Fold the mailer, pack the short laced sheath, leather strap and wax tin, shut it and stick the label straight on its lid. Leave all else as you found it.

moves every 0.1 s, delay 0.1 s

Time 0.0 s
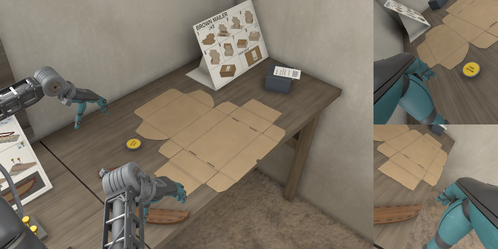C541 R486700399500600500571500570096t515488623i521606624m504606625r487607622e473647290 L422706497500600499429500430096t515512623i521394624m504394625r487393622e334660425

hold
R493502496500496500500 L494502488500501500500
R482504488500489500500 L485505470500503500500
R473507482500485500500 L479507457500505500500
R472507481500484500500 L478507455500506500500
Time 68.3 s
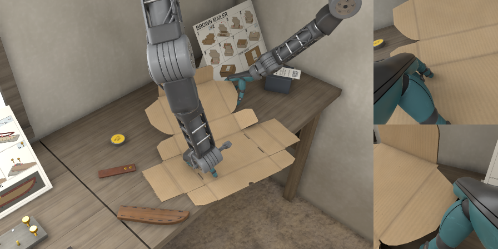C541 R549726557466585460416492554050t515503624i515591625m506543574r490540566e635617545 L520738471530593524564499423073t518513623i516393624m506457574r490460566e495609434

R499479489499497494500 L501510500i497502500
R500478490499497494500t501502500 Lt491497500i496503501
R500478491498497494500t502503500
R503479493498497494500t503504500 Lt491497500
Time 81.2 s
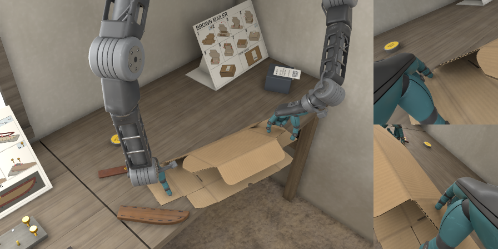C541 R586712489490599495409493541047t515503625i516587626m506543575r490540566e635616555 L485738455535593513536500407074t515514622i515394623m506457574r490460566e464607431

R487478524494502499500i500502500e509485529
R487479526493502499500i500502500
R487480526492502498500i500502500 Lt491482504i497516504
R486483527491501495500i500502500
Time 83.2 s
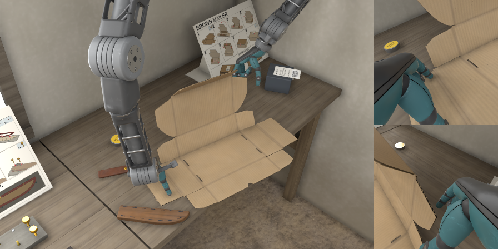C541 R563696542504588452412526540050t515503625i515591626m506543575r490540566e639589595 L486737455535593512536499407061t511505624i513401625m506457574r490460566e463605430

R525503520 L501472500t505510499i502491498
R516502512500501501500 L500482500t507515498i502486497
R506501504 Lt507514498
L500500501
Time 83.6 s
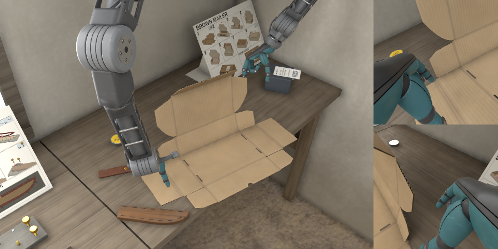C541 R573697550502588452412524540050t515503625i515591626m506543575r490540566e646582592 L486727455535593513536499407062t512505625i514400625m506457574r490460566e460596423

hold
L500500500
Li501499500
R499502500
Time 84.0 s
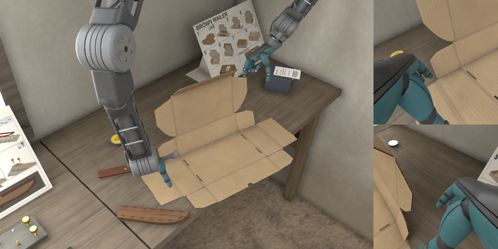C541 R573697550502588452412524541050t515503625i515591626m506543575r490540566e647582592 L486727455535593513536500407071t515512623i515395624m506457574r490460566e460596423

R498502499
hold
hold
hold
R490497520505509498500 L518494515501509503500
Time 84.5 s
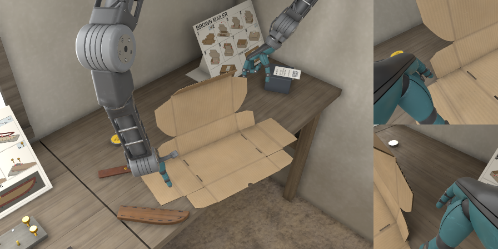C541 R573698549502588452412524541050t515503625i515591626m506543575r490540566e646583592 L486727455535593513536500407072t515512623i516394624m506457574r490460566e460596423

R480494539511518496500e499500502 L536487531501517506500
R477492547513522495500e495503504 L543484538501520507500
R475492546513523495500 L541483536501520507500
R475493544513523494500 L541483535501520507500
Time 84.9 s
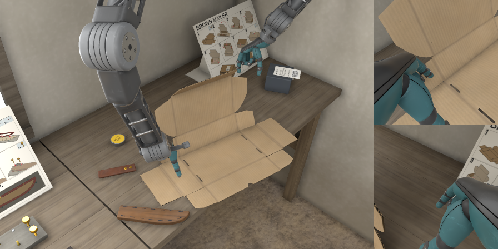C541 R566696563497593463424522561050t515503625i515591626m506543575r490540566e646583593 L498722465530595508517503401072t515512623i516394624m506457574r490460566e463594420

R475493544513522494500 L543484535502520507500
R475493545513522495500e480518507 L542484536502520507500
R475493545513522495500e475520508 L542484536501520507500
R475494545514522494500e471522508 L542484536501519507500
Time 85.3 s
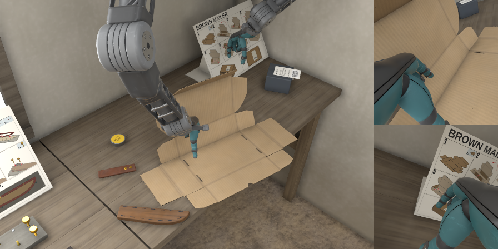C541 R555693584495598483451513586050t515503625i515591626m506543575r490540566e640589595 L516715480520598502486505401072t515512623i516394624m506457574r490460566e473593418

R476494542513521494500e469522507 L539485533501518506500
R485496526508513497500 L523491520501512504500
R494499509503505499500 L507497507
R500501500
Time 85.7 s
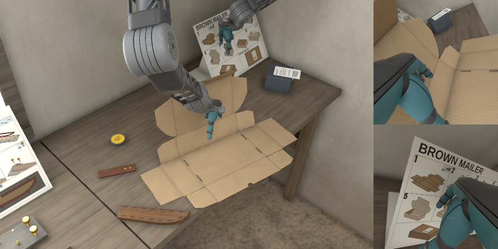C541 R546690601500600500477500597050t515503625i515591626m506543575r490540566e629597598 L530710494511599500461504408072t515512623i516394624m506457574r490460566e485596420

hold
hold
hold
hold
L501501499
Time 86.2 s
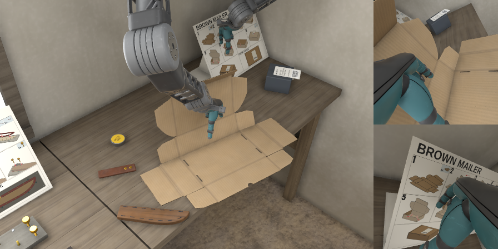C541 R546690601500600500478500598050t515503625i515591626m506543575r490540566e628597598 L531710493511599500461504408072t515512623i516394624m506457574r490460566e484596420

hold
L500500500
hold
hold
